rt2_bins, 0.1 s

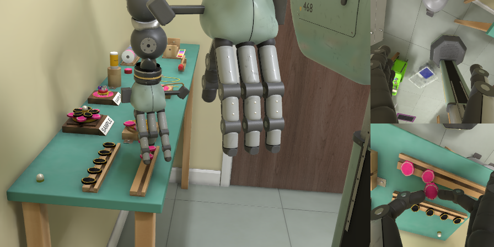R 427 -186 62, 2 -4 -100, -13 99 -4, 18, tips 0 -20 129, 23 94 137, 0 16 131, -23 89 140. L 404 270 311, 0 0 -100, 0 -100 0, 126, tips 0 76 145, 23 -74 147, 0 -74 147, -23 -74 147. Base. Camera 570 704 488, -24 -89 -39, -97 24 4

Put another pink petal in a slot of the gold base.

0 125 118 131 131 127 166 248 128 128 128 128 128 128 128 128 128 128 128 128 128 128 128 128 128 128 0 128 128 128 128 128 128 128 128 128 128 128 128 128 128 128
